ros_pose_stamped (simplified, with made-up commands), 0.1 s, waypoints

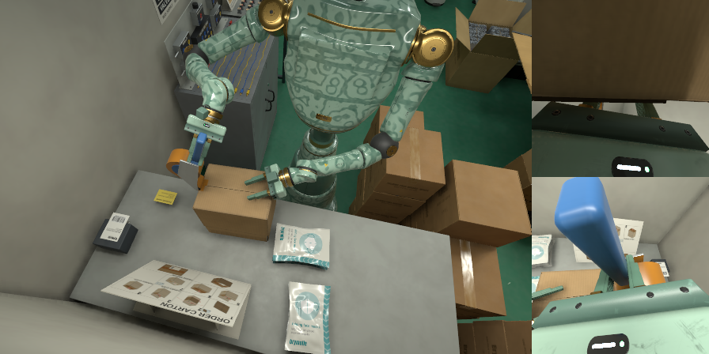R 537 -304 473, 85 -5 -53, 18 -91 37, 22. L 493 -161 291, 51 -81 -30, 85 53 0, 49. Base. Camera 863 59 1148, -45 -19 -87, -36 93 -2
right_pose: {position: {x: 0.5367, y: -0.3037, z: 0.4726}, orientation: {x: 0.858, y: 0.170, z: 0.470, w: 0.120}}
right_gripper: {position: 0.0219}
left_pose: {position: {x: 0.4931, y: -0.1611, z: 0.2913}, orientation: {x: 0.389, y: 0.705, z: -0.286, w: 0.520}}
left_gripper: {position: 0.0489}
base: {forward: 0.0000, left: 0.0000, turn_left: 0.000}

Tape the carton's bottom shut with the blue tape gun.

right_pose: {position: {x: 0.5235, y: -0.2342, z: 0.4633}, orientation: {x: 0.847, y: 0.194, z: 0.469, w: 0.160}}
right_gripper: {position: 0.0002}
left_pose: {position: {x: 0.4936, y: -0.1595, z: 0.2837}, orientation: {x: 0.392, y: 0.711, z: -0.281, w: 0.511}}
base: {forward: 0.0000, left: 0.0002, turn_left: 0.000}
